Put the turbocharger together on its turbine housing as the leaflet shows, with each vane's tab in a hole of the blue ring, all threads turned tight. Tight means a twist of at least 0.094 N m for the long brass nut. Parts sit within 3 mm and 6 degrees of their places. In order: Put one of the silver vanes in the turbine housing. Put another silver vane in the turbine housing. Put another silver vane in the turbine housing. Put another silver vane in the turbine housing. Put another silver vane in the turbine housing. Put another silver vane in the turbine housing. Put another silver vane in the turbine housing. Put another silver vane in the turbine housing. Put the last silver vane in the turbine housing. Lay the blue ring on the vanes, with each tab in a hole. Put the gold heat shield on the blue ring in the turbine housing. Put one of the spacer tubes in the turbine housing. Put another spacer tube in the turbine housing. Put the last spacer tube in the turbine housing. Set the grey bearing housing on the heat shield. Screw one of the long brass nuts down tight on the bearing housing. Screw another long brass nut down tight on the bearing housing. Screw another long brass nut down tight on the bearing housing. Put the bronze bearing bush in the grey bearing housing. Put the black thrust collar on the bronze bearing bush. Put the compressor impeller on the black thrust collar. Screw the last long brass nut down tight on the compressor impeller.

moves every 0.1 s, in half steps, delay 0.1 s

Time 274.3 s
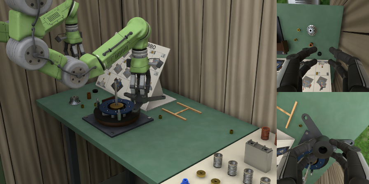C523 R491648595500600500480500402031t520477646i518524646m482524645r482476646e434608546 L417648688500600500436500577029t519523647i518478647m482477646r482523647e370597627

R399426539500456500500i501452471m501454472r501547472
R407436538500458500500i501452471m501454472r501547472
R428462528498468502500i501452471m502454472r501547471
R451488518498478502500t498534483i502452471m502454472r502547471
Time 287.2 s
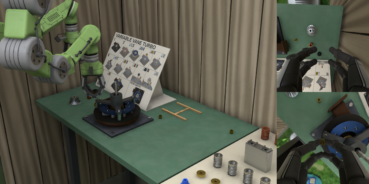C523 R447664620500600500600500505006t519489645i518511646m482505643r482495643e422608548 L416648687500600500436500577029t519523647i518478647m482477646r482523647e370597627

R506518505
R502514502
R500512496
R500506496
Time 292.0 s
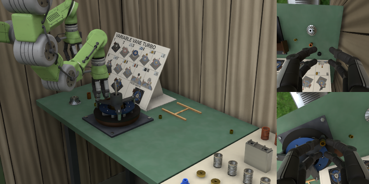C523 R452670628500600500448500585016t519484646i518515646m482509643r482491643e426618556 L416648688500600500436500577029t519523647i518478647m482477646r482523647e370597627

R487498511502378500500t500499501m500506503r500493503
R485498507502376500500i500502501m500506503r500493503
R482498502500376500500m500504501
R482498500500378500500i500501500m500503500
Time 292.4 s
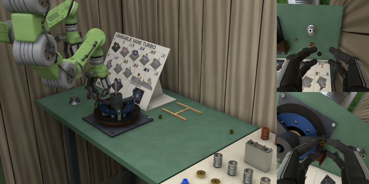C523 R449669630500600500401500514019t519483647i518517647m482516646r482484646e425617557 L416648688500600500436500577029t519523647i518478647m482477646r482523647e370597627

R481498494500378500500m500502500r500498500
R481498492500378500500
R483498487500378500500
R487498485502378500500
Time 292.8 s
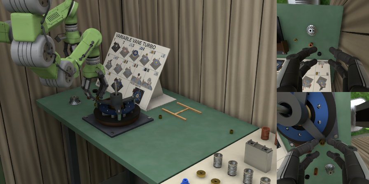C523 R445669629500600500426500433019t519483647i518518647m482517646r482482647e424615556 L416648688500600500436500577029t519523647i518478647m482477646r482523647e370597627

R490498481502378500500
R494498480500378500500
R496498480500378498500
R500500480500378500500
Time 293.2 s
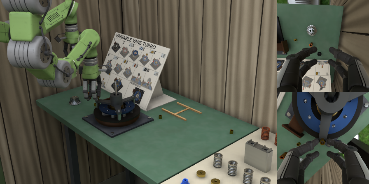C523 R444669626500600500504500400019t519483647i518518647m482518646r482482647e422614552 L416648688500600500436500577029t519523647i518478647m482477646r482523647e370597627

R506498479500378500500
R510498481500378500500
R513498485500378500500
R513498489500386500500
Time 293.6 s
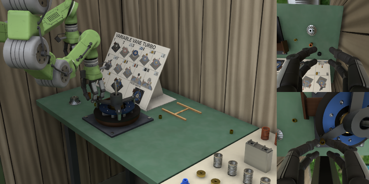C523 R446669622500600500579500439019t519483647i518518647m482518646r482482647e422612549 L416648688500600500436500577029t519523647i518478647m482477646r482523647e370597627

R509498491500426500500
hold
hold
R498500500502500500500
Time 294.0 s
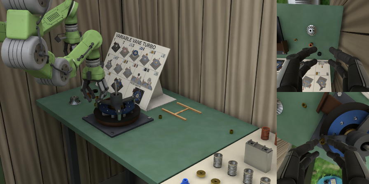C523 R447669621500600500595500468019t519483647i518518647m482518646r482482647e422611548 L416648688500600500436500577029t519523647i518478647m482477646r482523647e370597627

hold
hold
R500498496t500503500i500497500m500498500r500503500
R500498496500502500500t500505500i500495500m500496500r500505500
R500498498500504500500t500505500i500495500
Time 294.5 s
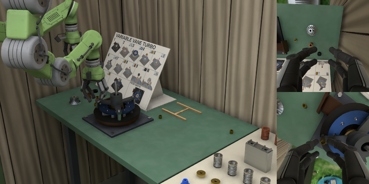C523 R447669621500600501595500468016t519484647i518516647m482517646r482483647e422611548 L416648688500600500436500577029t519523647i518478647m482477646r482523647e370597627

R498498498500506500500t500505500i500495500m500496500r500505500
R498500498500510500500t499500500i500499500m500496500r500504500
R496500500500520500500t500507497i500490496m500493497r500508497
R492500503500558500500t500519490i500473486m500477488r500523487
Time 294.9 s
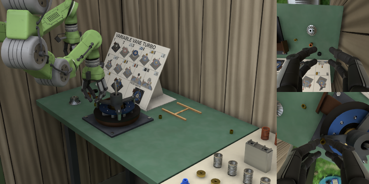C523 R446669622500600500592500462011t518487647i518514647m482512646r482489647e422611548 L416648688500600500436500577029t519523647i518478647m482477646r482523647e370597627

R489500507500596500500t500527485i500462476m500467479r500533478
R487498511500616500500t500524486i500466479m500475484r500525483
R489498513500620500500t500524488i500468481m500476486r500524486
R493498515500622500500t500523488i500469482m500478487r500523486
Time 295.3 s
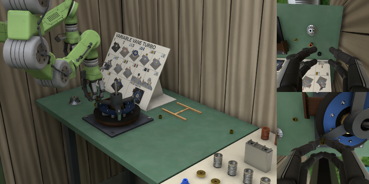C523 R444669624500600500549500413007t518489646i518512646m482505643r482495643e422614550 L416648688500600500436500577029t519523647i518478647m482477646r482523647e370597627

R497498516500622500500r500523487
R501498516500620500500t500522489i500470483r500522487
R505498514500620500500m500479488
R509498511500622500500t500521490i500471484r500521488
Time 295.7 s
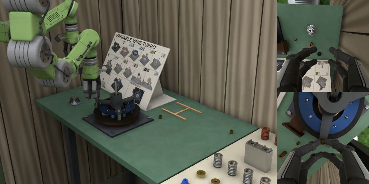C523 R444669628500600500465500406007t518489646i518512646m482505643r482495643e423615554 L416648688500600500436500577029t519523647i518478647m482477646r482523647e370597627

R513498511500622500500m500480489
R515498507500620500500t500521490i500472485r500520489
R516498503502620500500t500520490i499473485m500481490r500519489
R516498499502622500500t500519490i499474486m500482490r500518490
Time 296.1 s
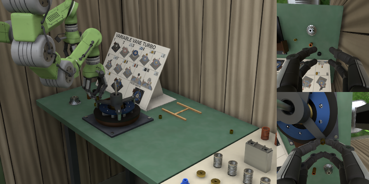C523 R447669630500600500406500466007t518489647i518512646m482505643r482495643e425616557 L416648688500600500436500577029t519523647i518478647m482477646r482523647e370597627

R518498496500622500500t501518491i499475487m500483491r500517491
R515498491500620500500i499475487m500484491
R515498489500620500500i499476487r500516491
R513498485500622502500
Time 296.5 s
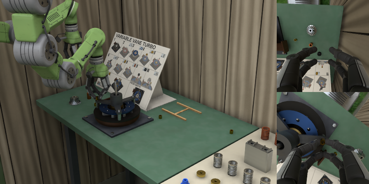C523 R451669630500600500413500549007t519489646i518512646m482506643r482495643e426618557 L416648688500600500436500577029t519523647i518478647m482477646r482523647e370597627

R510498481500622502500t500517492i499476488m500485492r500516492
R506498479500620500500i499476488
R502498478500620500500i499476488
R498498478500620500500i499476488
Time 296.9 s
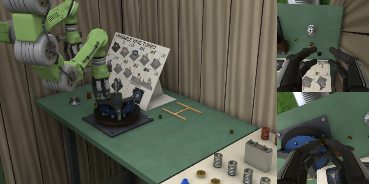C523 R453669627500600500481500598007t519489646i518512646m482506643r482495643e426620555 L416648688500600500436500577029t519523647i518478647m482477646r482523647e370597626

R494500478500622500500
R490500481500622502500t500516492i499477488m500486493r500515492
R488498483500612502500
R491498489500572500500
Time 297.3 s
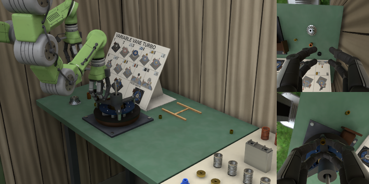C523 R452669623500600500563500578007t519489646i518512647m482506643r482495643e425622552 L416648687500600500436500577029t519523647i518478647m482477646r482523647e370597627

hold
R498498498500504500500
hold
Rt500512495i499482492m500489495r500511495
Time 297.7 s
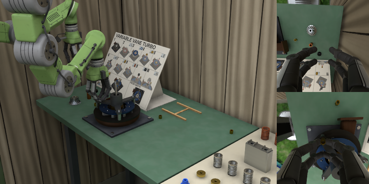C523 R451669622500600500578500563007t519489646i518512647m482506643r482495644e424622551 L416648688500600500436500577029t519523647i518478647m482477646r482523647e370597627

R500498498500496500500t500504498i500494497m500496498r500504498
R500498500500488500500t500499500i500501500m500501500r500499500
R504498504500450500500t500499500i500501500m500501500r500499500
R507498509500410500500t500498500i500501500m500502500r500498500
R507500513500390500500t500498500i500502500m500502500r500498500
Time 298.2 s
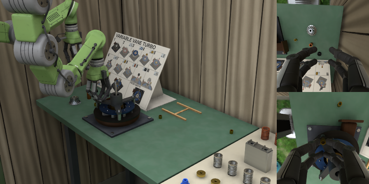C523 R452669623500600500561500579012t519487647i518515647m482508644r482493644e425622553 L416648688500600500436500577029t519523647i518478647m482477646r482523647e370597627

R505500516500386500500t500496500i500504500m500504501r500495501
R501498514500384500500t500496500m500506502r500493502
R497496514502384500500i500502500m500507502r500493502
R493498513502384500500m500506502r500494502
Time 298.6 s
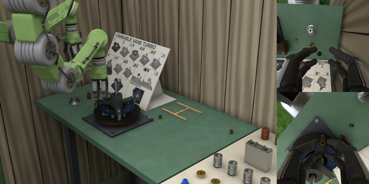C523 R453669627500600500484500599020t519483647i518518647m482512645r482488645e426620556 L416648688500600500436500577029t519523647i518478647m482477646r482523647e370597627

R491500513500384500500m500504501r500496501
R489500511500384500500i500499500
R485498509500384500500
R482498506502386500500m500501500r500499500
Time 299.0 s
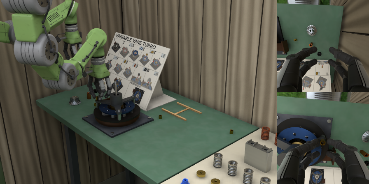C523 R451669630500600500416500555020t519482647i518518647m482517646r482483647e426618558 L416648688500600500436500577029t519523647i518478647m482477646r482523647e370597627

R482498502502386500500
R482500496500386498500
R483498493500384498500
R483498489500384500500
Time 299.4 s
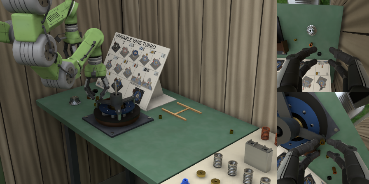C523 R447669630500600500403500476020t519482647i518518647m482518646r482482647e424617557 L416648688500600500436500577029t519523647i518478647m482477646r482523647e370597627

R485498487500386500500
R489500485500386500500
R490500483500384500500
R494498480500384500500
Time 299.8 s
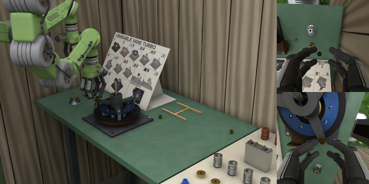C523 R444669628500600500452500412020t519482647i518518647m482518646r482482647e423616554 L416648688500600500436500577029t519523647i518478647m482477646r482523647e370597627

R496498480500384500500
R500500480500386500500
R504500482500386500500
R509498483500384500500
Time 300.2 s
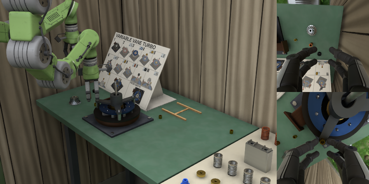C523 R444669624500600500532500405020t519482647i518518647m482518646r482482647e422614550 L416648688500600500436500577029t519523647i518478647m482477646r482523647e370597627

R513498485500384500500
R513500487500384500500
R513500489500392500500
R509498493500430500500
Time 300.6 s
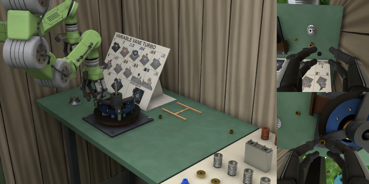C523 R446669622500600500591500459020t519482647i518518647m482518646r482482647e422612549 L416648688500600500436500577029t519523647i518478647m482477646r482523647e370597627

hold
Re498486498
hold
hold
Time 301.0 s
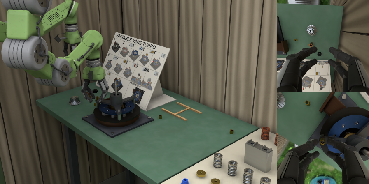C523 R447669621500600500598500479020t519482647i518518647m482518646r482482647e423611548 L416648688500600500436500577029t519523647i518478647m482477646r482523647e370597627

Rt500503500i500496500m500498500r500503500
R498500498502502500500t500505500i500494500m500495500r500505500
Rt500505500i500494500r500505500
R498500498500504500500t500505500i500495500m500495500r500505500
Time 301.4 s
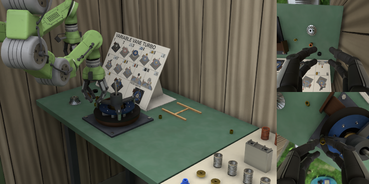C523 R447669621500600500598500478012t519486647i518514647m482514647r482486647e422611548 L416648688500600500436500577029t519523647i518478647m482477646r482523647e370597627

R498498498500510500500t500501500i500497499m500499500r500502500
R496498498500522500500t500512494i500481490m500484492r500516492
R492500501500556500500t500521488i500467481m500471483r500529483
R486500505500590500500t500523487i500466479m500472483r500528482
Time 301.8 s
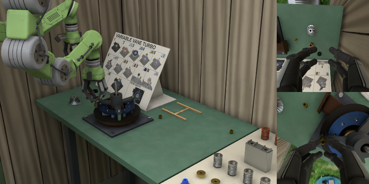C523 R446669622500600500591500459007t519488646i518512646m482506643r482495643e422612548 L416648688500600500436500577029t519523647i518478647m482477646r482523647e370597627

R487498509500610500500t500522488i500467481m500477486r500524486
R489498511500614500500m500476486
R491498513500614500500r500524486
R495498514502614500500
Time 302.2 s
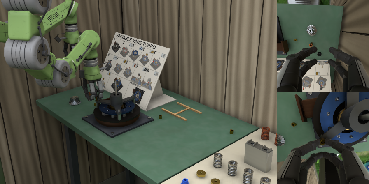C523 R444669624500600500535500406007t519489646i518511646m482505643r482495643e422614551 L416648688500600500436500577029t519523647i518478647m482477646r482523647e370597627

R499498514502614500500
R501498514500614500500i500468481m500477486r500523486
R505498514500614500500
R507498511500614500500t500521489i500469482m500478487r500522487
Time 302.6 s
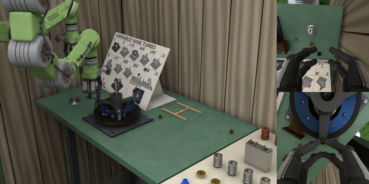C523 R444669628500600500456500410007t519489646i518511646m482505643r482495643e423615554 L416648688500600500436500577029t519523647i518478647m482477646r482523647e370597627

R511498509502614500500
R513498507500614500500
R514498503500614500500
R516498501500614500500
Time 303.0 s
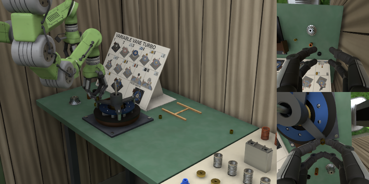C523 R447669630500600500404500471007t519489646i518511646m482505643r482495643e424616557 L416648688500600500436500577029t519523647i518478647m482477646r482523647e370597627

R516498497500614500500
R515498493500616500500
R515498491502614500500
R513498487502614500500
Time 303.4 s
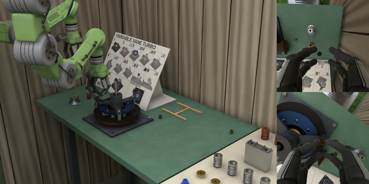C523 R451669630500600500413500550007t519489646i518511646m482505643r482495643e426618557 L416648688500600500436500577029t519523647i518478647m482477646r482523647e370597626

R511498483500614500500
R508498481500614502500
R504498482500614502500
R502498480500614500500
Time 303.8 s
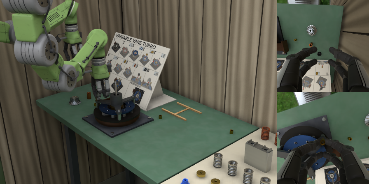C523 R453669627500600501477499597007t519489646i518511646m482505643r482495643e426620555 L416648688500600500436500577029t519523647i518478647m482477646r482523647e370597626

R498498480500614500500
R494498480500614500500
R490498481500614502500
R489498485500606502500
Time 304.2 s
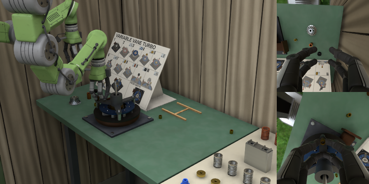C523 R452669623500600500555500583007t519489646i518512646m482505643r482495643e425622552 L416648688500600500436500577029t519523647i518478647m482477646r482523647e370597627

R491498489500568500500
R496498494500528500500i500470483m500479488
hold
hold
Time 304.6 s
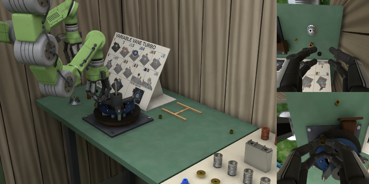C523 R451670622500600500578500562007t519489646i518512646m482505643r482495643e424623551 L416648688500600500436500577029t519523647i518478647m482477646r482523647e370597627

R500498498500496500500t500516492i500476488m500484491r500517491
R500498500500486500500t500505498i500491497m500494498r500506498
R504498504500446500500t500499500i500501500m500501500r500499500
R507498509500404500500t500499500i500501500m500501500
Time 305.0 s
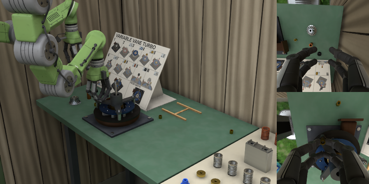C523 R452669623500600500568500574009t519488646i518513647m482507644r482494644e425622552 L416648687500600500436500577029t519523647i518478647m482477646r482523647e370597627

R507498513500382500500t500498499i500501499m500501499r500499499
R503498516500378500500t500498500i500501500m500502500r500498500
R499498516500376500500t500497500i500502499m500503500r500497500
R495498516500376500500
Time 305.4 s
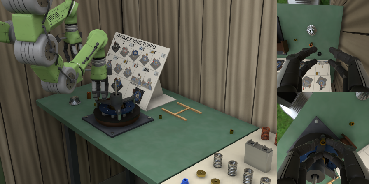C523 R453669626500600500488500599015t519485646i518515647m482509644r482492644e426620555 L416648688500600500436500577029t519523647i518478647m482477646r482523647e370597627

R491498515502378500500i500502499m500503500r500496500
R489500513502378500500t500499500i500502500m500505501r500494501
R487500509500378498500m500506502r500494502
R485498507500376498500m500505502r500495502
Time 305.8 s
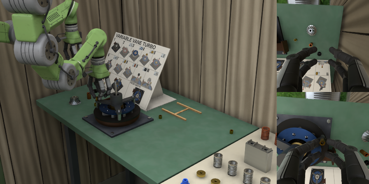C523 R451669630500600500416500554018t519483646i518517646m482514644r482486645e426618557 L416648688500600500436500577029t519523647i518478647m482477646r482523647e370597627

R482498504500378500500t500499501m500504502r500496502
R480498500500378500500
R481500494500378500500
R481498492500376500500
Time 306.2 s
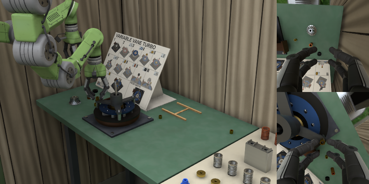C523 R447669630500600500405500470020t519482647i518518646m482517646r482483646e424617557 L416648688500600500436500577029t519523647i518478647m482477646r482523647e370597627

R485498487500376500500
R487498485502378500500
R490500481500378500500
R494500478500378500500
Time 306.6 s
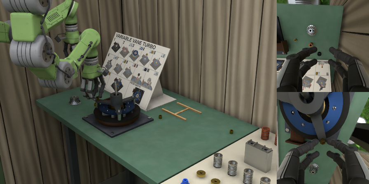C523 R444669628500600500462500407020t519482647i518518646m482517646r482482647e423616554 L416648688500600500436500577029t519523647i518478647m482477646r482523647e370597627

R498500478500378500500
R500500480500378500500
R504498482500376500500
R510498481500376500500
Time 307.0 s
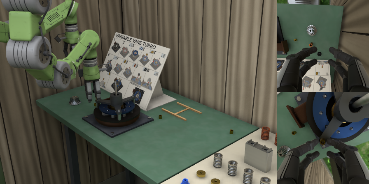C523 R444669624500600500547500412020t519482647i518518646m482518646r482482647e422614550 L416648688500600500436500577029t519523647i518478647m482477646r482523647e370597627

R515500485500378500500
R513500487500386500500
R507498491500426500500
R504498496
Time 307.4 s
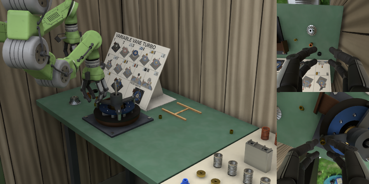C523 R447669622500600500595500468020t519482647i518518646m482518646r482482647e422612549 L416648688500600500436500577029t519523647i518478647m482477646r482523647e370597627

Re498486498
R500500498500500498500
hold
Rt500504499i500498500m500498500r500503500
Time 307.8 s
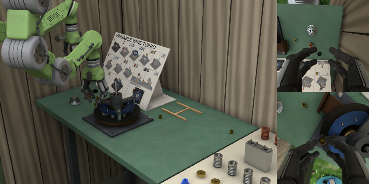C523 R447669622500600500595500470020t519482647i518518646m482518646r482482647e422611548 L416648688500600500436500577029t519523647i518478647m482477646r482523647e370597627

Rt500506499i500496500m500496500r500505500
R498498498502502500500t500506500m500496500
R498498498502504500500t500504500i500496500m500495500r500505500
R498498498500506500500t500499500i500496500m500495500r500504500
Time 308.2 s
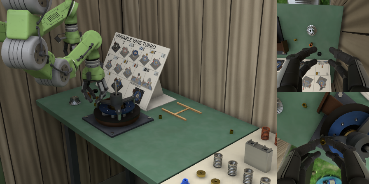C523 R447669622500600500595500468011t519487647i518515646m482513646r482487647e422611548 L416648688500600500436500577029t519523647i518478647m482477646r482523647e370597627

R498500498500510500500t500506497i500492497m500492497r500508497
R498500500500520500500t500518491i500476488m500478488r500523488
R492500503500554502500t500527485i500465478m500468479r500532478
R488498505500590502500t500525486i500467479m500473482r500527481
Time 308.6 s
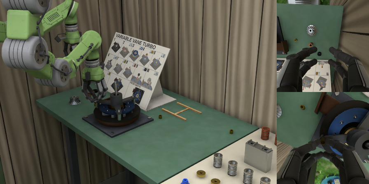C523 R446669622500600500587500451007t519489646i518512646m482506643r482495643e422612549 L416648688500600500436500577029t519523647i518478647m482477646r482523647e370597627

R489498509500610500500t500524487i500467481m500474484r500526483
R489498513500614500500i500468481r500525484
R493498513500614500500i500468482m500475485
R495498514500614500500t500523488i500468482r500525485
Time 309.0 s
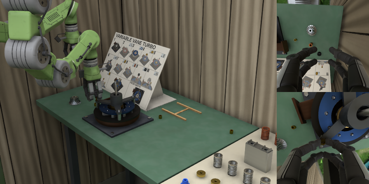C523 R444670625500600500526500403007t519490646i518512645m482505643r482496643e422614551 L416648688500600500436500577029t519523647i518478647m482477646r482523647e370597627

R499498514500614500500t500522488i500469482m500476485r500524485
R503498514502614500500m500476486r500524486
R505498512502614500500t500521489i500470483m500477487r500523486
R509498511500614500500
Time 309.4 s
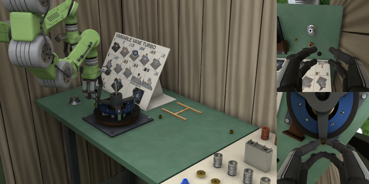C523 R445670628500600500448500415007t519489646i518512646m482505643r482495643e423616554 L416648688500600500436500577029t519523647i518478647m482477646r482523647e370597627

R511498509500614500500
R512498505500614500500
R514498503500614500500
R514498499500608500500i500471484m500478487r500522487
